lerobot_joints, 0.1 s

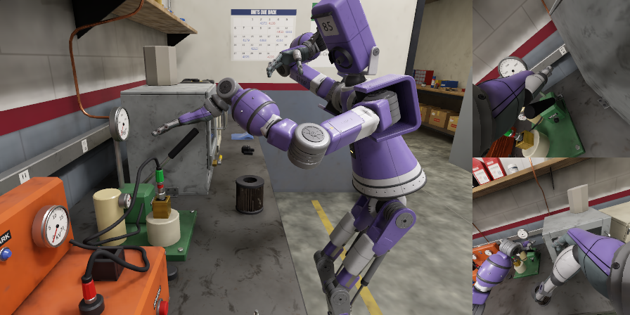R joints 138 46 -52 142 89 -94 137, 316 -26 1349, 27 71 -65, 95 -32 4, 96, tips 15 -12 123, 21 106 124, 4 106 125, -13 107 122. L joints 91 36 -51 91 40 -80 40, 653 182 1126, 21 0 -98, -98 -1 -21, 28, tips 56 -104 74, 27 -140 101, 4 -153 102, -17 -145 97. Torso joints 475. Camera 490 1111 1388, 0 -95 -31, -100 0 0
{"right_j1.pos": 137.8, "right_j2.pos": 45.7, "right_j3.pos": -51.9, "right_j4.pos": 142.4, "right_j5.pos": 88.6, "right_j6.pos": -93.6, "right_j7.pos": 137.0, "right_grip.pos": 100, "right_thumb_x.pos": 14.9, "right_thumb_y.pos": -12.0, "right_thumb_z.pos": 123.1, "right_index_x.pos": 21.1, "right_index_y.pos": 105.6, "right_index_z.pos": 124.2, "right_middle_x.pos": 3.9, "right_middle_y.pos": 106.3, "right_middle_z.pos": 125.3, "right_ring_x.pos": -12.6, "right_ring_y.pos": 106.7, "right_ring_z.pos": 121.6, "left_j1.pos": 91.1, "left_j2.pos": 36.5, "left_j3.pos": -50.6, "left_j4.pos": 90.6, "left_j5.pos": 40.1, "left_j6.pos": -79.5, "left_j7.pos": 39.9, "left_grip.pos": 29, "left_thumb_x.pos": 55.6, "left_thumb_y.pos": -103.8, "left_thumb_z.pos": 74.1, "left_index_x.pos": 26.7, "left_index_y.pos": -140.1, "left_index_z.pos": 101.2, "left_middle_x.pos": 4.4, "left_middle_y.pos": -153.5, "left_middle_z.pos": 101.8, "left_ring_x.pos": -17.3, "left_ring_y.pos": -144.5, "left_ring_z.pos": 97.1, "t1.pos": 474.9}

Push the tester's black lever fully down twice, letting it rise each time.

{"right_j1.pos": 137.8, "right_j2.pos": 45.7, "right_j3.pos": -51.9, "right_j4.pos": 142.4, "right_j5.pos": 88.7, "right_j6.pos": -93.6, "right_j7.pos": 137.0, "right_grip.pos": 100, "right_thumb_x.pos": 14.9, "right_thumb_y.pos": -12.0, "right_thumb_z.pos": 123.1, "right_index_x.pos": 21.1, "right_index_y.pos": 105.6, "right_index_z.pos": 124.3, "right_middle_x.pos": 3.9, "right_middle_y.pos": 106.3, "right_middle_z.pos": 125.3, "right_ring_x.pos": -12.6, "right_ring_y.pos": 106.7, "right_ring_z.pos": 121.6, "left_j1.pos": 88.3, "left_j2.pos": 36.9, "left_j3.pos": -51.1, "left_j4.pos": 91.2, "left_j5.pos": 38.4, "left_j6.pos": -77.3, "left_j7.pos": 40.8, "left_grip.pos": 29, "left_thumb_x.pos": 55.0, "left_thumb_y.pos": -103.5, "left_thumb_z.pos": 74.3, "left_index_x.pos": 27.1, "left_index_y.pos": -142.9, "left_index_z.pos": 97.3, "left_middle_x.pos": 4.6, "left_middle_y.pos": -153.8, "left_middle_z.pos": 101.9, "left_ring_x.pos": -17.2, "left_ring_y.pos": -144.2, "left_ring_z.pos": 97.4, "t1.pos": 474.9}
